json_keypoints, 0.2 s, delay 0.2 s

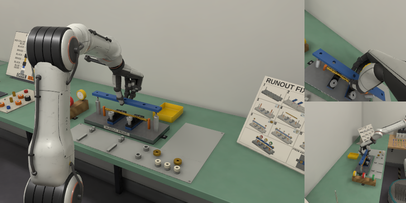R 661 199 116, 0 1 -100, 100 0 0, 28, tips 21 42 176, 34 91 177, 9 91 177, -14 60 80, -31 60 72. Base. Camera -307 -487 651, 79 45 -42, 49 -87 0
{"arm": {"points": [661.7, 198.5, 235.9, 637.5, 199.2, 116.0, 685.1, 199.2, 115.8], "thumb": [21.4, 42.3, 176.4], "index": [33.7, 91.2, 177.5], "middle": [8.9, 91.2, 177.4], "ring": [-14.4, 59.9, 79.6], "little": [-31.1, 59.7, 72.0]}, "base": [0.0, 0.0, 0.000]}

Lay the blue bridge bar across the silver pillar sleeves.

{"arm": {"points": [661.6, 199.7, 225.8, 644.6, 199.2, 105.8, 677.5, 199.2, 105.7], "thumb": [25.5, 78.3, 162.6], "index": [30.9, 74.8, 172.1], "middle": [8.1, 74.9, 170.0], "ring": [-14.8, 60.3, 79.4], "little": [-30.4, 59.7, 71.8]}, "base": [-0.1, -0.1, 0.000]}
